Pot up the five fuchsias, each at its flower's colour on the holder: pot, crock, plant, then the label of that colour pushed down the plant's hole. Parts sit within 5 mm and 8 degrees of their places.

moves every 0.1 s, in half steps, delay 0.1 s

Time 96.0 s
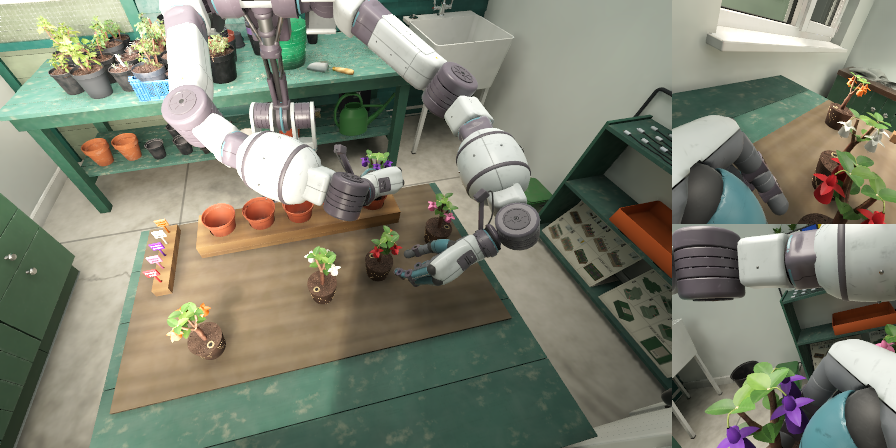C550 R527646412490564576599499514000t523543652i525569654m509556578e411603421 L541656349434564539550500586022t521472653i522413655m509446593e579605458

R498536498
R500532500500502498500
R502522502t501505499i501495499
R500512502t500502500i500498500
R500504500t500499500i500500499
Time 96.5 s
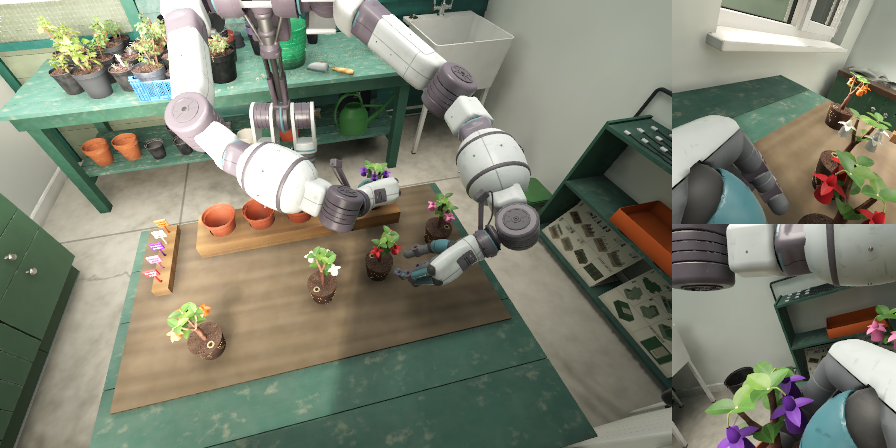C550 R527653412494563577599497511000t522543652i525569655m509556578e411607423 L541656348434564539550500586022t521472653i522413655m509446593e579605458

Ri500501500
Rt500499500
Rt500499500i500501500
Rt500497500i499503500
Rt500497500
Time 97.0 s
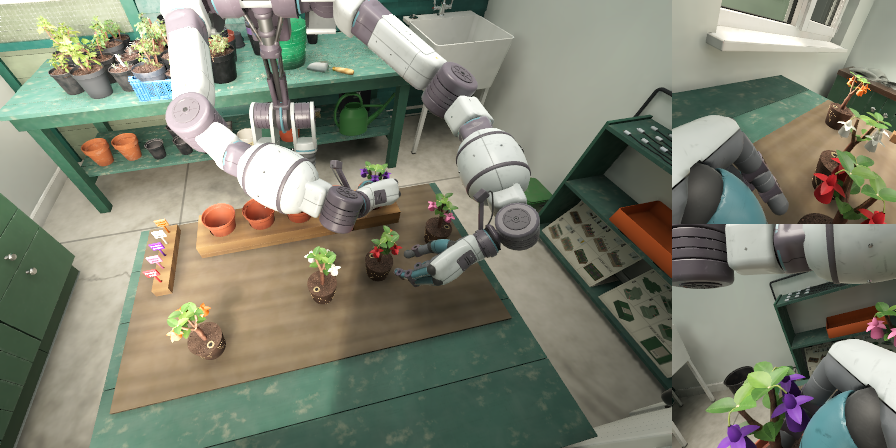C550 R527653411493564577599497511003t522541653i524572654m509556578e411607423 L541656348434564539550500586022t521472653i522413655m509446593e579605458

Ri499503500m500500502
Ri500504500m500499506
Rm500499505
Rt500499500i500503500m500499508
Rm500501506
